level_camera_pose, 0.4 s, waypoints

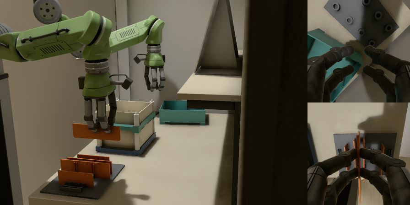R -140 296 904, 2 100 7, -26 8 -96, 0, tips 18 -6 145, 18 7 146, -18 7 146, -18 -6 146. L -3 319 1504, 0 100 0, -40 0 92, 15, tips 19 16 147, 18 -15 146, -18 -15 146, -18 15 146. Base. Camera 447, -1 25 97, 100 2 0
R465574476502600507474508404000t500500500i500500500m500500500r500500500 L499580626500600500460500592015t500500500i500500500m500500500r500500500 B500500500

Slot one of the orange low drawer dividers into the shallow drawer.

R469563511501600505473505404000t500524485i500464475m500465476r500536474
